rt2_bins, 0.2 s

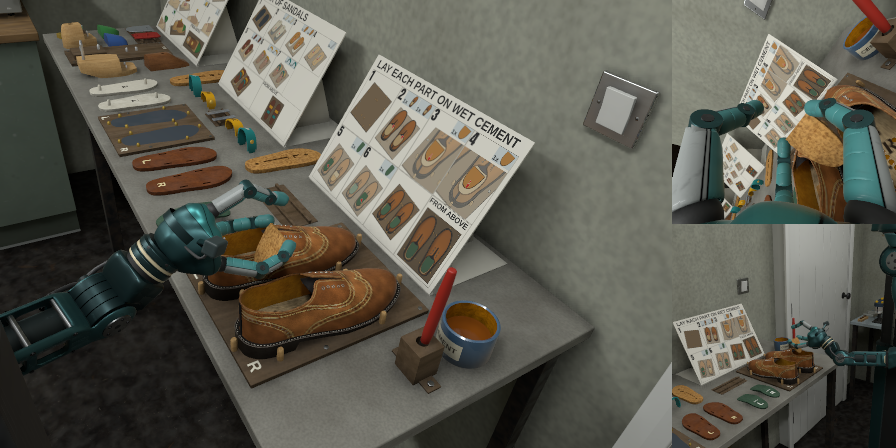R 166 -395 1084, 9 -99 -7, -1 7 -100, 56, tips 0 -36 152, 32 18 152, -32 18 152. Base. Camera -387 -168 1521, 70 -41 -59, -45 -89 9

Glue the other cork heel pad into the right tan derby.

0 128 128 128 128 128 128 183 128 128 128 128 128 128 129 127 128 124 128 128
